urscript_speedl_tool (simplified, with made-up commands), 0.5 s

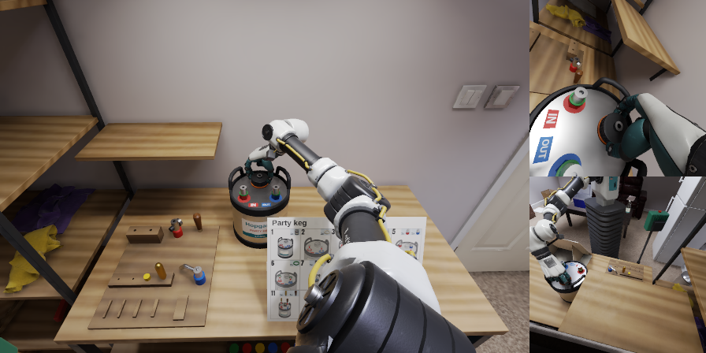R -16 557 700, 1 100 0, -87 1 49, 51, tips 13 15 124, 24 82 125, 6 82 125, -10 40 60, -21 39 55. Base. Head -56 38. Camera 772, 0 62 78, 100 0 0

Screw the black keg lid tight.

speedl(in_tool([0.003, -0.001, 0.000, 0.01, 0.01, 1.28]), a=5)
rq_move(157)
set_thumb([0.003, 0.001, 0.000])
set_index([0.000, 0.000, 0.000])
set_middle([0.000, 0.000, 0.000])
set_ring([-0.001, 0.002, -0.005])
set_little([-0.001, 0.004, -0.006])
set_base([0.000, 0.000, 0.000])
set_head([0.00, 0.00])
